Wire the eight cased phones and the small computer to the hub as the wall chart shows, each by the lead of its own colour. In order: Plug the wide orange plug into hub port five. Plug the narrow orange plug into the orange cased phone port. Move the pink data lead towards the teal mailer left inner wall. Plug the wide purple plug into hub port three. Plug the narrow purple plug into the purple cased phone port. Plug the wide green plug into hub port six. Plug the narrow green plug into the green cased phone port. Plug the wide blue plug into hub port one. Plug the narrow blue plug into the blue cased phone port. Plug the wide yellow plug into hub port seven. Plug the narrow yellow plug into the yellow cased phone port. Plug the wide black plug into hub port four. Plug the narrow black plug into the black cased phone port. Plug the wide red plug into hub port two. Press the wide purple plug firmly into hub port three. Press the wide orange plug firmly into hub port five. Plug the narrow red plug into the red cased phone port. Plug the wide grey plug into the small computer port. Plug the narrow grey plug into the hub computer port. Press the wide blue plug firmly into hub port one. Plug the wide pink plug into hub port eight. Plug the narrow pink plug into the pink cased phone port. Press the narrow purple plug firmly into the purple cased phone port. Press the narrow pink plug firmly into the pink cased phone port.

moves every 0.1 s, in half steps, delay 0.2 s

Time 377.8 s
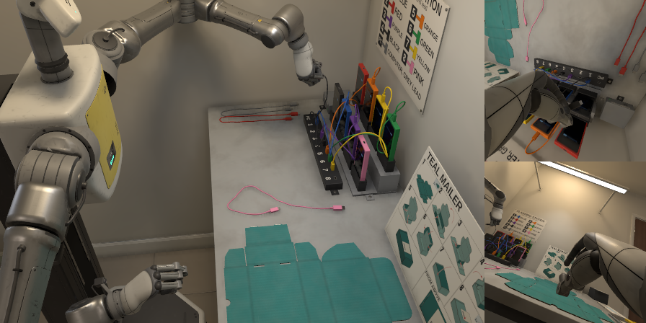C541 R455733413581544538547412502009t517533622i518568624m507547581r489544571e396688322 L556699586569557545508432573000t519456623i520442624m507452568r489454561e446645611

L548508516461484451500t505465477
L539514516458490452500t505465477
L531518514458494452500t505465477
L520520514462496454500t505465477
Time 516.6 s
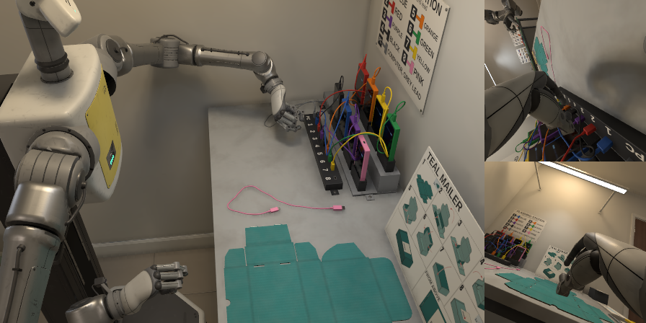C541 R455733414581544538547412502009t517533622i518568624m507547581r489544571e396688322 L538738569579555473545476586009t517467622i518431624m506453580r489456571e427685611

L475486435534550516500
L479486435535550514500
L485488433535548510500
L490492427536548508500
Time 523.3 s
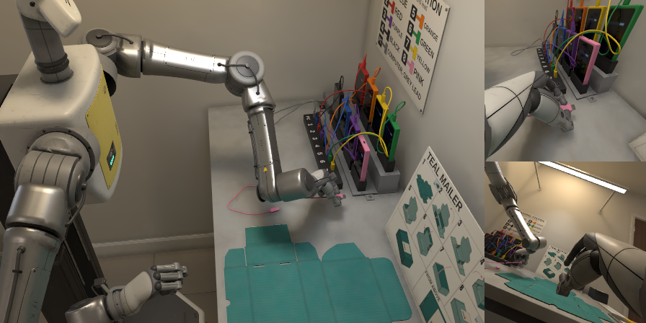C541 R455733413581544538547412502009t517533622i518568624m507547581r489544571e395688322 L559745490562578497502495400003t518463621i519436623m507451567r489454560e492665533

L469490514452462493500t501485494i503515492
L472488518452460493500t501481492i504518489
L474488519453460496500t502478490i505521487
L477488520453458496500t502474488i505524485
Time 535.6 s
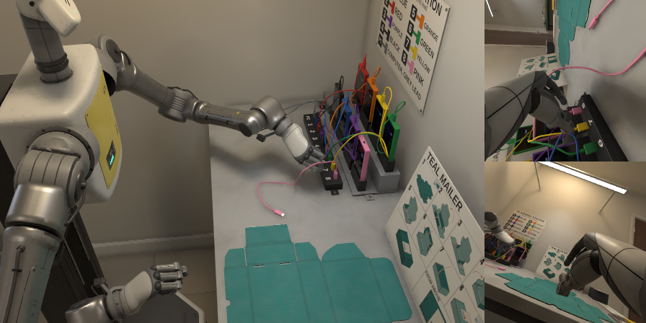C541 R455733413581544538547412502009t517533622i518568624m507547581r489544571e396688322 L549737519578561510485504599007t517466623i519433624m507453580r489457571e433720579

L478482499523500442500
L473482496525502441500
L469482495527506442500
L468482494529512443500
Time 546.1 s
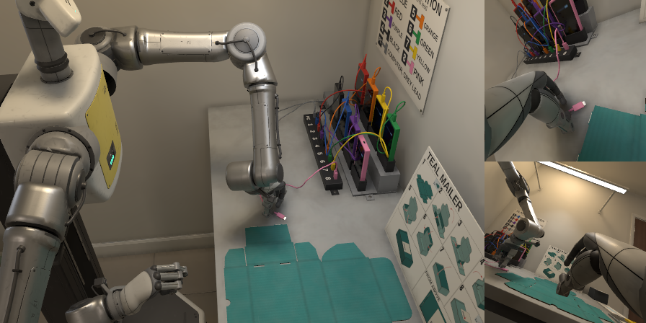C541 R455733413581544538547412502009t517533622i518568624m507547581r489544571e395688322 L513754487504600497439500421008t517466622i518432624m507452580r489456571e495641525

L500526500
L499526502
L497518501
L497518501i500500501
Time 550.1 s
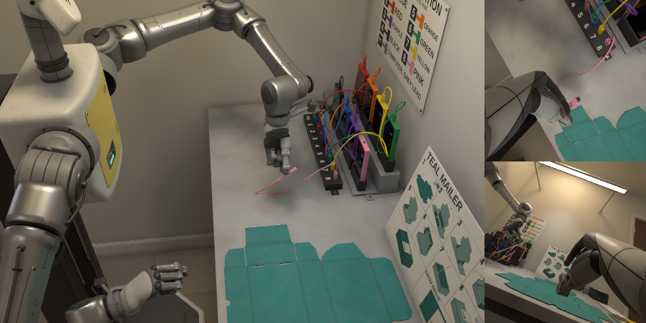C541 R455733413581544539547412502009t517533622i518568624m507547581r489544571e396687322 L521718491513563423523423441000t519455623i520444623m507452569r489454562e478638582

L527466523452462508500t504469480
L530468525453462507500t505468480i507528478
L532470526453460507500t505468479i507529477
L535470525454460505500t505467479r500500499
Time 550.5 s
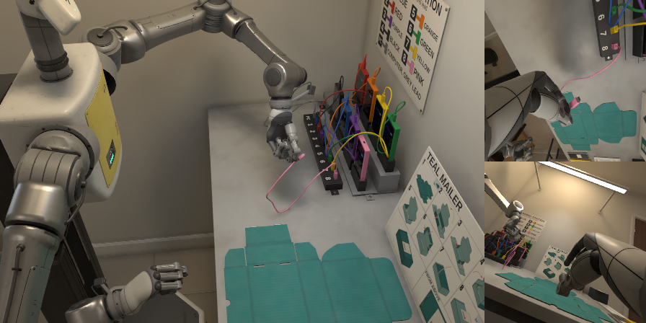C541 R455733413581544538547412502009t517533622i518568624m507547581r489544571e396688322 L528710495534536413541411479000t519455623i520444624m507452569r489454562e467647595

L537472524454460505500t505467478i507530476m500500499
L540474523454460505500t505466477i508530475
L541478521452460504500t505466477
L544480523452460504500t505465476i508531474
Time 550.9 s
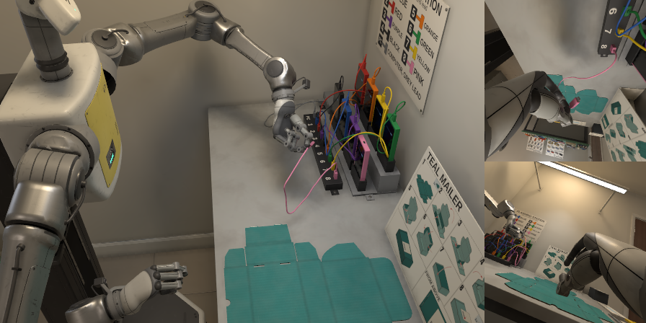C541 R455733413581544538547412502009t517533622i518568624m507547581r489544571e396688322 L536704500555514417545412515000t519455623i520444624m507452569r489454561e460655601

L544482523453462507500t505464475i508532473
L545484521453462507500t505464475
L548486520451460506500t505464475m500500499r500500499
L546490519451462506500t505465475
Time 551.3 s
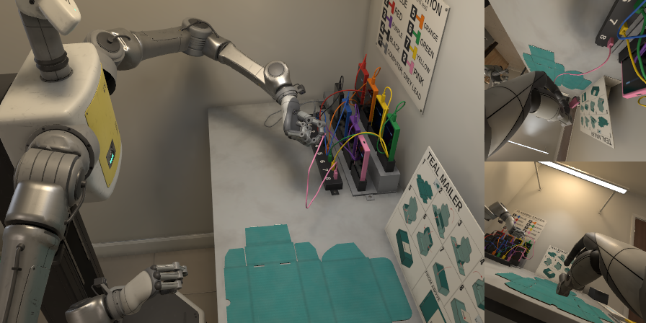C541 R455733413581544538547412502009t517533622i518568624m507547581r489544571e396688322 L547699505576492435540426555000t519454623i520444623m507452568r489454561e452670603

L547492518451462506500t505465475
L547496518450462508500t505464475
L548498516449464509500t505464475
L547502513449464509500t505464475
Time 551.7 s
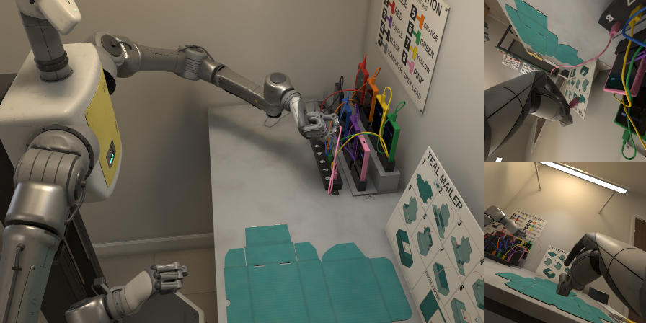C541 R455733413581544538547412502009t517533622i518568624m507547581r489544571e396688322 L560696512592479467521457588000t519454623i520444623m507452568r489454560e445695594

L546506510451464510500t505465475
L545510508450466512500t505465475
L544512505449468514500t505464475
L539516501454472514500t505464475
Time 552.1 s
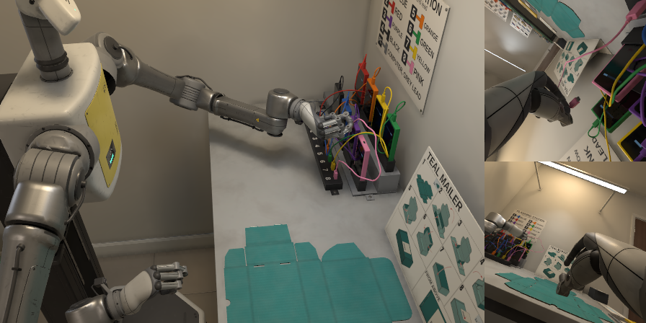C541 R455733413581544538547412502009t517533622i518568624m507547581r489544571e396688322 L569697516598480495503487599000t519454623i520444623m507452568r489454560e443710582

L532518497461476513500t505464475
L521518497470480512500t505465475
L512516497478486510500t505465475
L506514496t505464475
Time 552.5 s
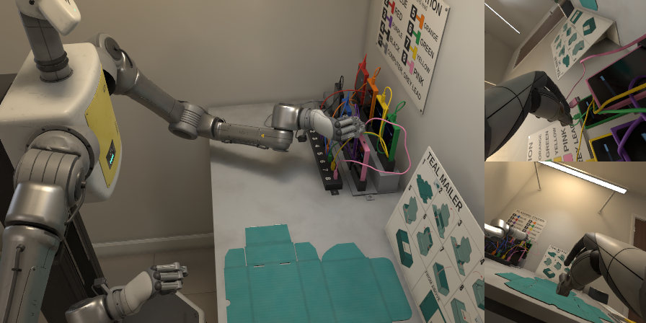C541 R455733413581544538547412502009t517533622i518568624m507547581r489544571e396688322 L578702518598493519483519597000t519454623i520444623m507452568r489454560e443725556

L499512497496498500500t505467477i508530475
Lt504471482i506526480m500499499r499499499
L497500501t503476486i505522485m500499498r499499498
Lt502481490i503517490
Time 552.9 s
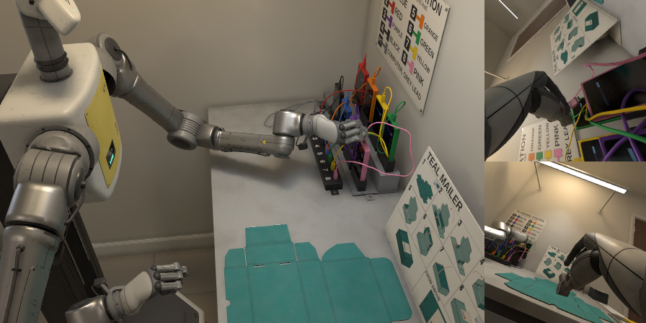C541 R455733413581544538547412502009t517533622i518568624m507547581r489544571e396688322 L579705517597496522479524595000t519454623i520444623m507452568r489454560e443727551

Lt502482490r500499500
Lt502482490m500500501r500500501
Lt502484492i503515491
Lt501487494i501512493m500501503r500501502
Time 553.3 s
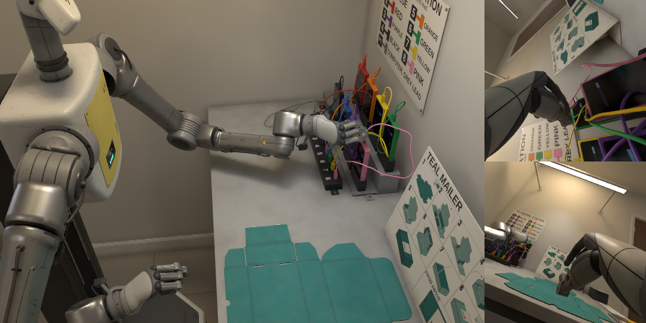C541 R455733413581544538547412502009t517533622i518568624m507547581r489544571e396688322 L579705517597496522479524595000t519455623i520444624m507451566r489453559e443727551

Lt501491496i501508496m500501503r500501503
Lt501494497i500506497m500501505r501502504
Lt501493497m500501505r501502504
Li500507496r500501503
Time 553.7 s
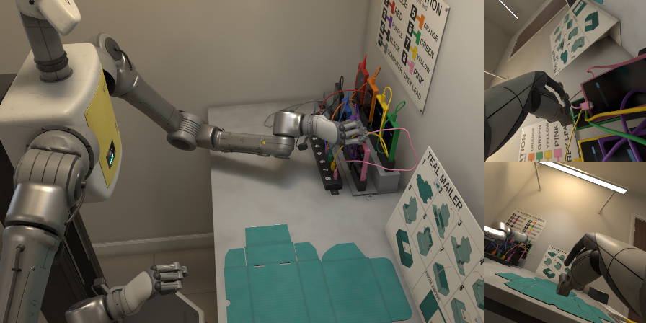C541 R455733413581544538547412502009t517533622i518568624m507547581r489544571e396688322 L579705517597496522479524595000t519455623i523444624m507452569r489454561e443727551

Lt501493497i501506497m500500503r500501502
Lt501493497r500500502
Lt501492497i501507497m499500502
Lt501492497m499500501r500500501
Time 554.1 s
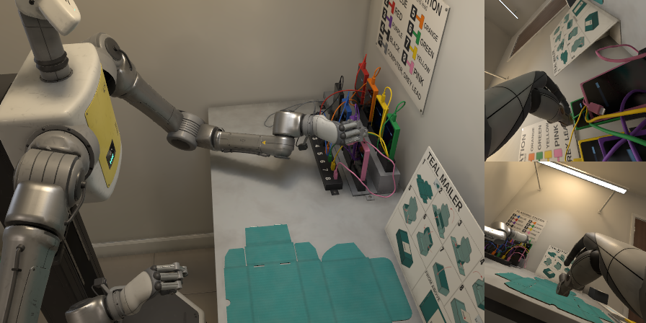C541 R455733413581544538547412502009t517533622i518568624m507547581r489544571e396688322 L579705517597496522479524595000t519455623i520444624m507452574r489456565e443727551

Lt500497499i500502499m500500498r500500498
Lt500498499i500501499m500500499r500501500
Lm500500502r500500502
Lt501497498
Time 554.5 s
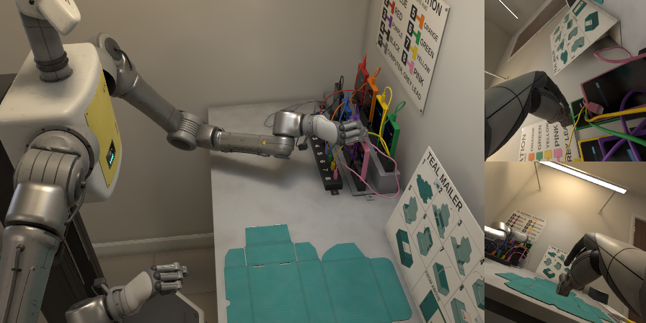C541 R455733413581544538547412502009t517533622i518568624m507547581r489544571e396688322 L579705517597496522479524595000t518456623i520443624m507452574r489456565e443727551

Li501503498r500500502
Lt501496498m500501500r500500499
Lm500500499
Lt501497499m500500498r500500498
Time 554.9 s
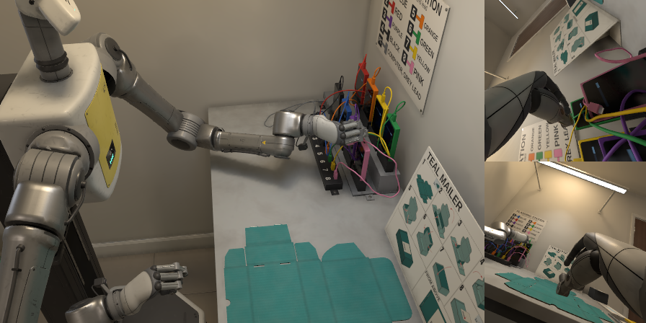C541 R455733413581544538547412502009t517533622i518568624m507547581r489544571e396688322 L579705517597496522479524595000t519456623i520443624m507453576r489456568e443727551

L497498501500498500500i500502499
L493496501504496506500t500502499i500498499m500500501r500500501
L489494499507492514500t499509499i499491500m500500502r500501504
L483492499511486523500t498513499i498487500m500499504r500501505
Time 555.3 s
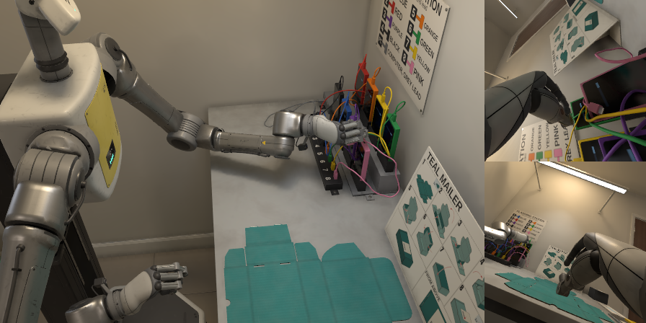C541 R455733413581544538547412502009t517533622i518568624m507547581r489544571e396688322 L579705517597498524478522595000t519456623i520443624m507453575r489456566e443727551

L478494496517484530500t498510500m500500502e526468563
L475498497520484538500m500500502e540450571
L474506499522484543500m500500502e552432568
L476508500525488549500m500500502e562414560
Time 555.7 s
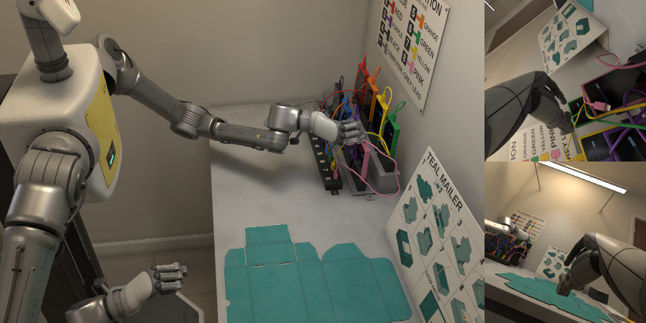C541 R455733413581544538547412502009t517533622i518568624m507547581r489544571e396688322 L575705517593514535464505593010t517468622i518430624m507453578r489457571e447720563

L477514502530494554500e569410546
L479516503531500556500t500499500
L483516503531502556500
L487516505529506556500
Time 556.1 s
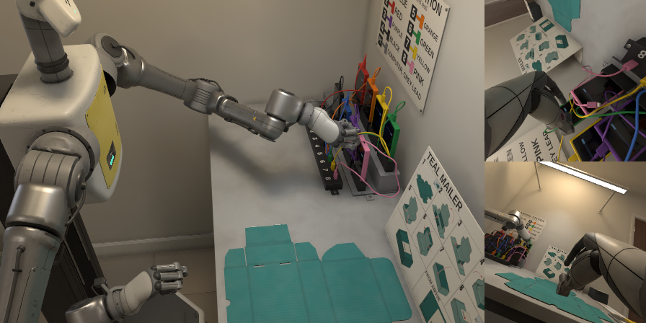C541 R455733413581544538547412502009t517533622i518568624m507547581r489544571e396688322 L570709517581537545464472589011t517468622i518430624m507453580r489457571e460703573

L491518505527510555500
L497518505523510550500
L500514504519510544500
L500512504513508535500
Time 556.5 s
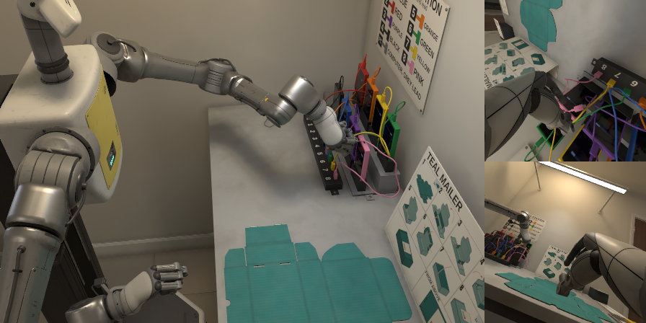C541 R455733413581544538547412502009t517533622i518568624m507547581r489544571e396688322 L568714518567555550485444581010t517467622i518430624m507453580r489457571e473687572

L500506504506506525500
hold
hold
L499500502500500500500
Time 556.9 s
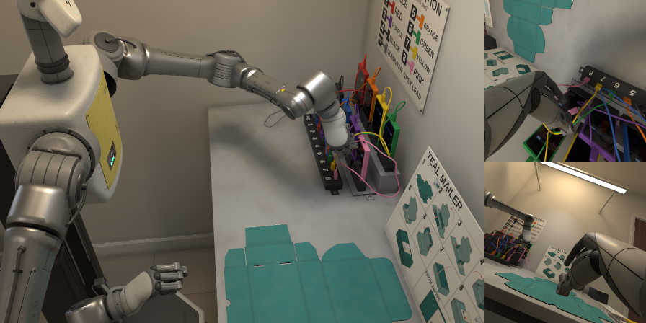C541 R455733413581544538547412502009t517533622i518568624m507547581r489544571e396688322 L568716519558563551499437578010t517467622i518430624m507453580r489457571e477681569

L506508507503500495500
L513514510504500491500
L514516513503500493500
L514512513
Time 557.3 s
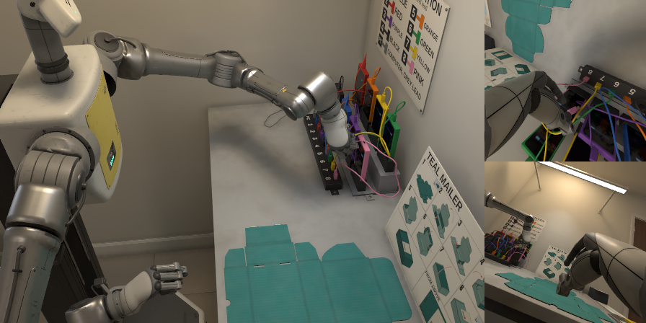C541 R455733413581544538547412502009t517533622i518568624m507547581r489544571e395688322 L569717520559561552498436577010t517467622i518430624m507453580r489457571e478681568

L509510513
L507508510
L503504508
L502502505
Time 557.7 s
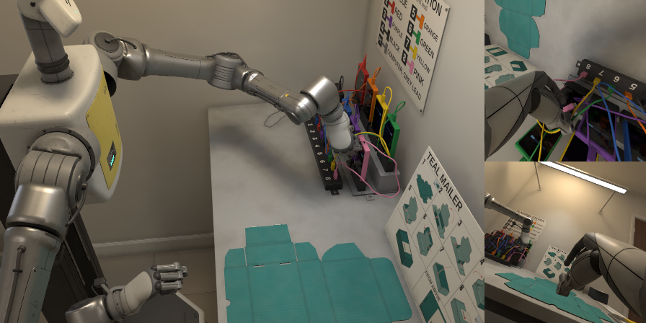C541 R455733413581544538547412502009t517533622i518568624m507547581r489544571e396688322 L572720522561559553497435576010t517467622i518430624m507453580r489457571e477682568

hold
Li500501500
hold
hold
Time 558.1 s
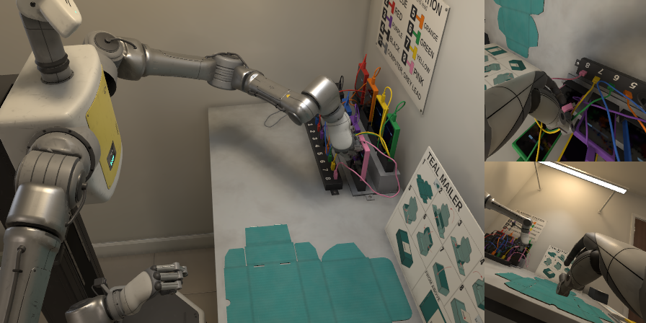C541 R455733413581544538547412502009t517533622i518568624m507547581r489544571e396688322 L573721522561559553497435576010t517467622i518430624m507453580r489457571e477682568

L498500504t500497500i500502500
Lt500496500i500505500
Lt501496500
L498498504t501496500i501505500
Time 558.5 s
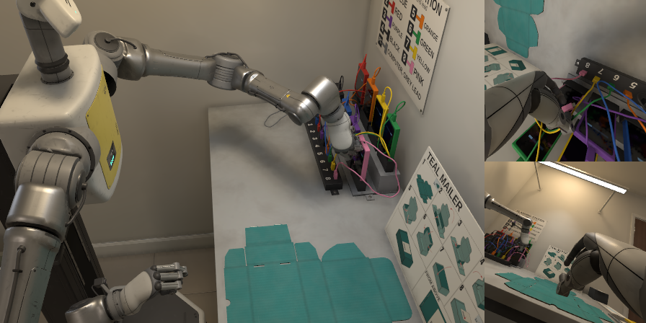C541 R455733413581544538547412502009t517533622i518568624m507547581r489544571e396688322 L573721522561559553497435576008t517466622i518431624m507453580r489457571e477683568

Lt501496500i501505500
Lt501496500i501505500
Lt501494498i501506497
Lt502480492i503520489m500500497r500499498
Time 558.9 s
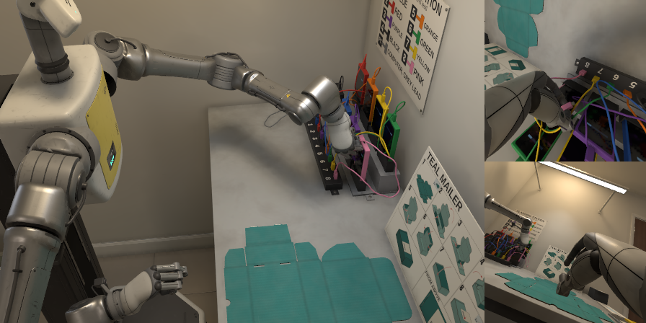C541 R455733413581544538547412502009t517533622i518568624m507547581r489544571e396688322 L573721523561559553497435576002t518462622i519437625m507453580r489457571e477682568

Lt504468483i506530478r500500497
Lt505465480i507532475m500500496r500500497
Lt504466481m500500497r500500497
Lt504467482m500500497r500500497
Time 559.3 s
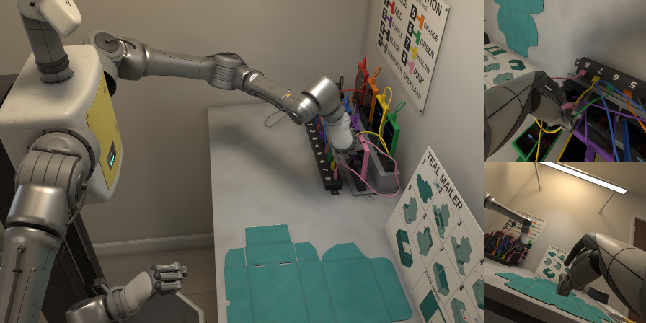C541 R455733413581544538547412502009t517533622i518568624m507547581r489544571e396688322 L573721523561559553497435576000t518460621i520438623m507453577r489457568e477682568

Lt504467482i507532476m500500497r500500497
L497496501498500499500t504467482m500500497r500500497
L493492501494504495500t504467482m500500497r500499497
L488486501485508489500t504468483m500500497r500499497
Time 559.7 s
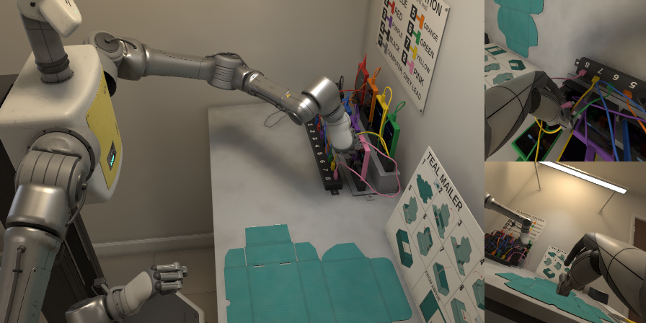C541 R455733413581544538547412502009t517533622i518568624m507547581r489544571e396688322 L573721523561560553497436576000t518459621i519438623m507453573r489456565e477683568

L485478500475512484500t504468483m500500497
L485470500468516478500t504468483m500499497r500499498
L490466498464518472500t504468482
L495464496462518469500t504468482r500499499
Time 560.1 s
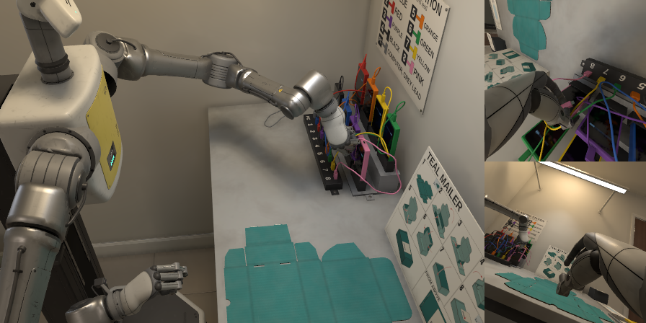C541 R455733413581544539547412502009t517533622i518568624m507547581r489544571e396688322 L572718522569560541497446584000t518458621i519437623m507452570r489455562e473685573

L504466495462516467500t504468482r500498499
L511470494463514465500t504468483
L520476494464512463500t504468483
L525482494465508462500t504468483
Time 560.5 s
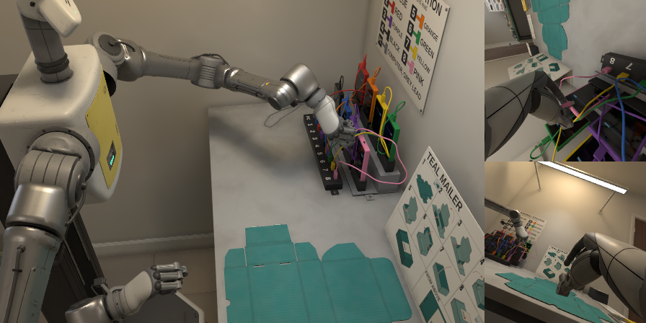C541 R455733413581544538547412502009t517533622i518568624m507547581r489544571e396688322 L572710519585550516499471596000t518458620i519437623m507452568r489454560e462691583

L528492497470504466500t504468482
L525502498475502468500t504468482
L521506497482500476500t504469482
L513508500488498483500t504469483
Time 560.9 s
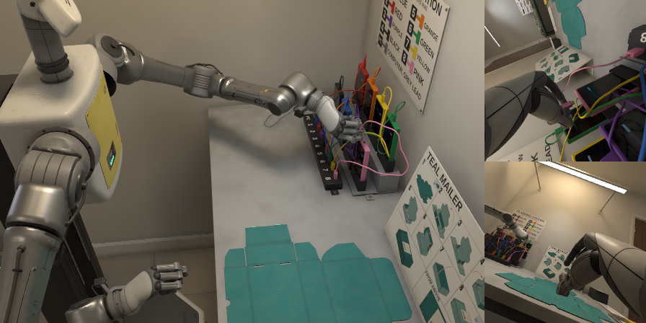C541 R455733413581544538547412502009t517533622i518568624m507547581r489544571e396688322 L579707518596528502499497600000t518458620i519437624m507452568r489453560e455702581

L504510500493500490500t504469483
L499512502t504469483
L497506501499500497500t504469483
Lt504469483
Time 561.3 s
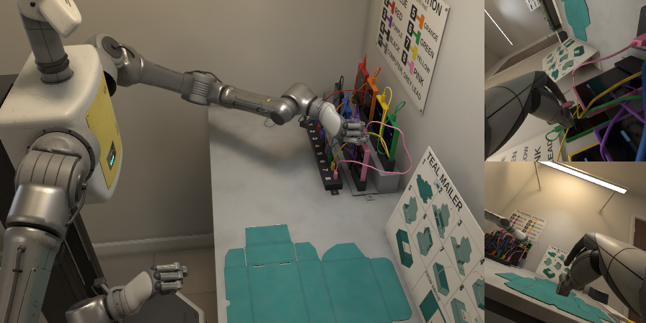C541 R455733413581544538547412502009t517533622i518568624m507547581r489544571e396688322 L581709517598520500499502600000t518458620i519437624m507452568r489453560e454705579

Lt504469483
Lt504469483
Lt504469483
Lt504469483
L498498499t504469483
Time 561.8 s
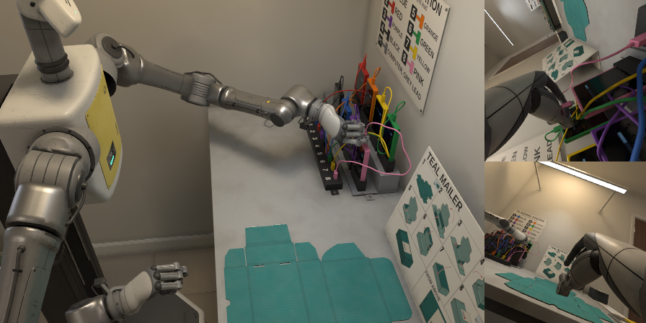C541 R455733413581544538547412502009t517533622i518568624m507547581r489544571e396688322 L581709517598520501499503600000t518458620i519437624m507452568r489453560e453705579

Lt504469483
Lt504469483
Lt504469483
Lt504469483
Lt504469483
L498498499502506501500t504469483i508533475
L501502498501518503500t504469483
L502506505501518503500t504469483
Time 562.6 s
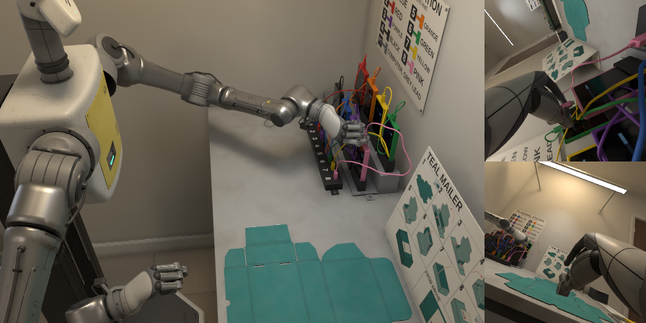C541 R455733413581544538547412502009t517533622i518568624m507547581r489544571e396688322 L581709517598520500499503600000t518458620i519437624m507452568r489453560e454704580

L500510513t504469483
L497508505t504469483
Lt504469483
Lt504469483
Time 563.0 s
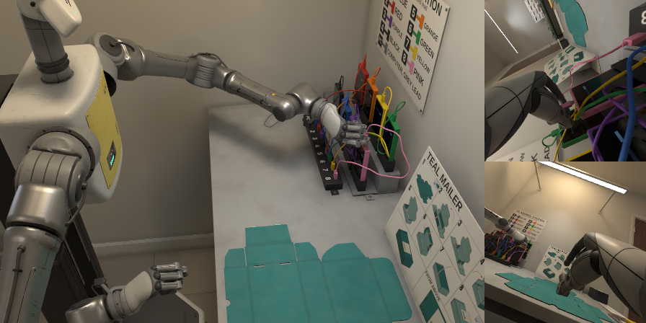C541 R455733413581544538547412502009t517533622i518568624m507547581r489544571e396688322 L582711517597521492508502600000t518458620i519437623m507452568r489453560e458691587

Lt504469483
Lt504469483
Lt504469483
Lt503469483
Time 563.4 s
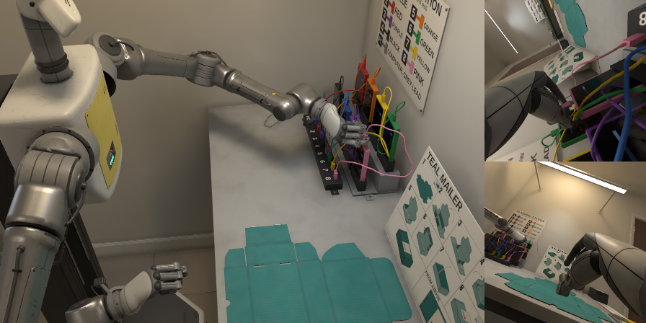C541 R455733413581544538547412502009t517533622i518568624m507547581r489544571e396688322 L582711517597521492508502600000t518458620i519437623m507452568r489453560e458690587

Lt503469483
Lt503469483
Lt503469483
Lt503469483
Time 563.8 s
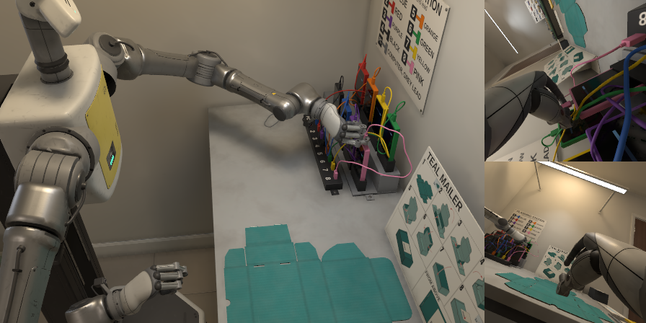C541 R455733413581544538547412502009t517533622i518568624m507547581r489544571e396688322 L582711517597521492508502600000t518458620i519437623m507452568r489453560e459690587

Lt503469483
Lt503469483
L497504501501500498500t503469483
L497508501502502496500t503469483
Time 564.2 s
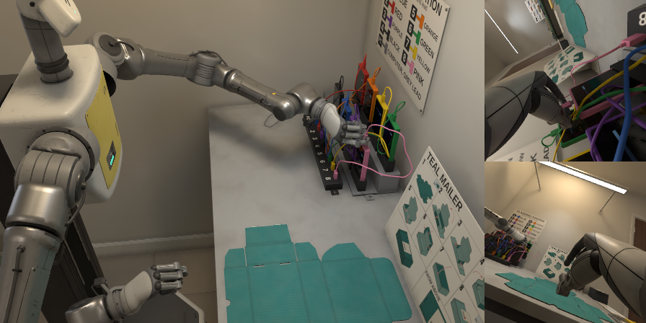C541 R455733413581544538547412502009t517533622i518568624m507547581r489544571e396688322 L582711517597521491508502600000t518458620i519437623m507452568r489453560e459690587

L497512501t503469484
L498514499t503469484
L500514500t503469483
L500516500t503469483
